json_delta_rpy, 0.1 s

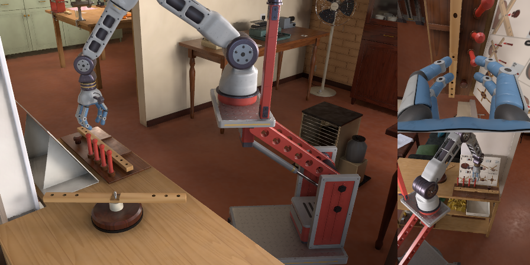R 815 21 900, 0 0 -100, 71 70 0, 42, tips 18 -29 146, 18 29 147, -18 29 146, -18 -29 146. Base. Camera 471 1413 1548, -6 -89 -45, -100 6 1

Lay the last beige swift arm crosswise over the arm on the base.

{"arm": {"position": {"x": 3.3, "y": -19.1, "z": -12.0}, "rotation": {"roll": 0.1, "pitch": 0.1, "yaw": -1.9}}}
